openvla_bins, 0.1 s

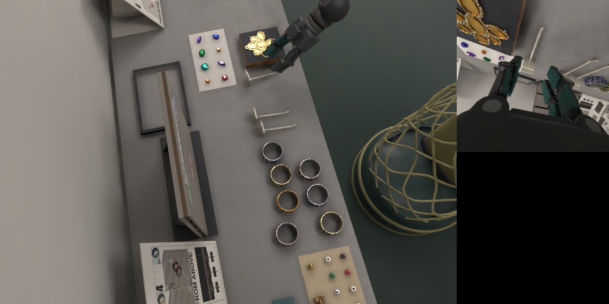R 148 -293 1125, -63 49 61, 35 87 -33, 50. Base. Camera 1063, -4 -34 -94

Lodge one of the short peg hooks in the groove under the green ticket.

127 129 130 126 125 129 51 128 128 128
